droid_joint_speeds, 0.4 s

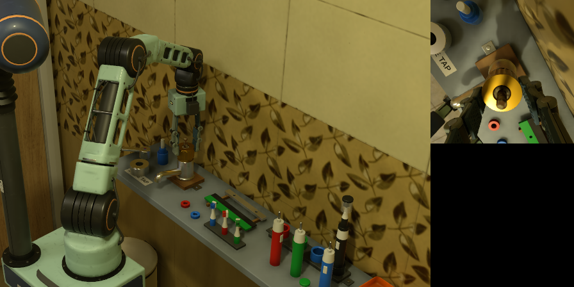R joints -30 32 -11 86 7 64 127, 534 202 123, -1 1 -100, 94 -35 -1, 51. Torso joints 286. Base. Camera -740 -1078 1181, 64 58 -50, 69 -73 3

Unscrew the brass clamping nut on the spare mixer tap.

[0.29, -0.03, 0.42, 0.02, -0.26, -0.03, -1.86, 0.72, 0.000, 0.000, 0.000, 0.000]
